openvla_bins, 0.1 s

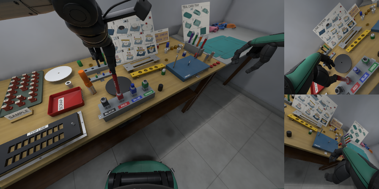R 409 -119 387, -1 63 78, -23 -76 61, 47, tips 15 16 125, 24 77 125, 6 78 125, -9 41 66, -21 39 60. L -107 -98 341, -1 63 78, 29 75 -60, 25, tips 16 -28 124, 24 -67 125, 7 -67 125, -10 -40 66, -21 -39 60. Base. Camera 426, 1 -63 -78

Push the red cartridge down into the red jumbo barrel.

128 128 128 128 128 128 124 128 128 128 128 128 128 128 128 128 128 128 128 128 128 128 128 130 130 128 128 128 70 128 128 128 128 128 128 128 128 128 128 128 128 128 128 128 128 128 128
